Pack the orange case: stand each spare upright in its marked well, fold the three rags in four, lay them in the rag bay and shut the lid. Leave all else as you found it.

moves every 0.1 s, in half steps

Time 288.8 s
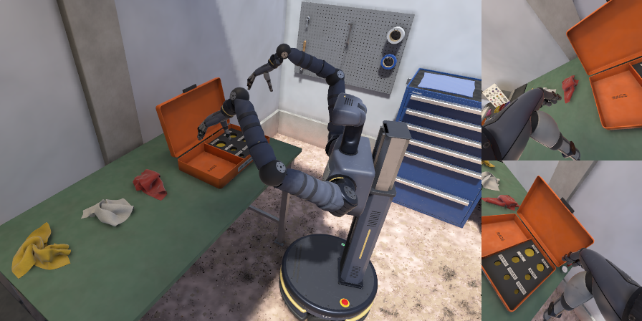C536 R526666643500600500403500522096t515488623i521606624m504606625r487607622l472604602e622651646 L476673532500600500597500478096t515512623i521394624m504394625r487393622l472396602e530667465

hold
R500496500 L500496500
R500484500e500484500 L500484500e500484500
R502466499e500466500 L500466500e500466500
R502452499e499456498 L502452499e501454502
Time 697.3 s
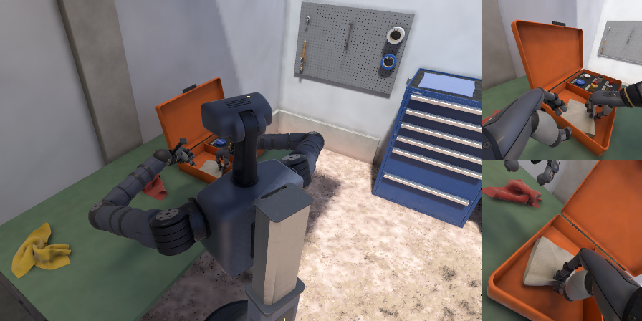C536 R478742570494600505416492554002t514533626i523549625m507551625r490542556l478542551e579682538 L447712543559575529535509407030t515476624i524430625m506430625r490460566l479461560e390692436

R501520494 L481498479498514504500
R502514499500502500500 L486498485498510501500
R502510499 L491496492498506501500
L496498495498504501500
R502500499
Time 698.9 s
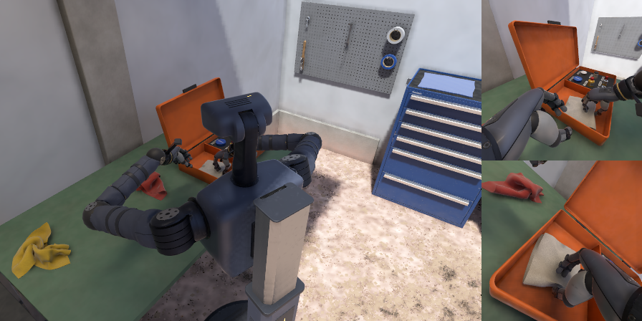C536 R478744570498600501417497556025t515527624i524567625m506567625r490540564l478539559e577683538 L444712540560576524528508404030t515476624i524430625m506430625r490460566l479461560e387689433

R498498501r500500502
R500498500500500497500r500500502
R500500500
hold
hold
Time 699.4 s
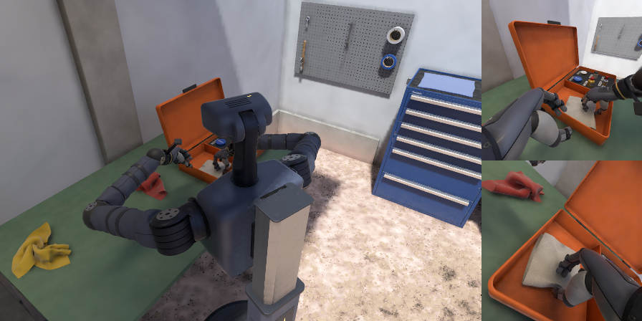C536 R478744570499600501417499556025t515527624i524567625m506566625r490540566l479539560e576683539 L444712540560576524528508404030t515476624i524430625m506430625r490460566l479461560e387689433

hold
R500494500 L494500492500498503500t500504500i500496500m500496500
R500486500e500488503 L486500485499494506500t500510500i500490500m500490500
R497474500 L476498475498490507500
R497466500500500503500 L470498465497488510500
R497458500 L461498456495484514500
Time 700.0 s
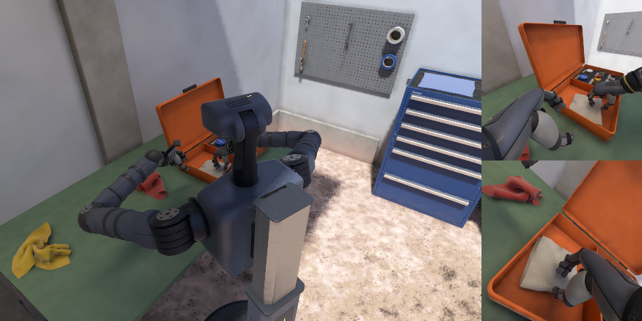C536 R477740571498600501417498556025t515527624i524567625m506566625r490540566l479539560e576681539 L439712536554580527534509406049t515485625i524421625m506421625r490460566l479461560e384688428

R496452501501500502500 L457498450492482516500e477482457
R492452499502500503500 L454498450493482518500e480478460
R486456495502500503500 L454500450493482520500e482480463
R480462493502500503500 L456500453493482523500
R474466490504500505500 L456500456494482525500
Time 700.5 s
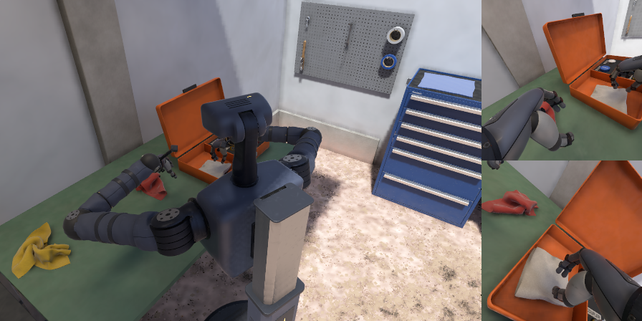C536 R474728570496600503417495556025t515527624i524567625m506566625r490540566l479539560e576678540 L426712522534589530548511413050t515486624i524421625m506421625r490460566l479461560e379684418

R473468488503500508500 L457502457494482525500
R472470486503500508500 L458502459494482525500
R470470488505500506500 L458502459494482525500
R467472487504500505500 L458504459493482523500
R457478483504500505500 L460506460491486522500e493482480
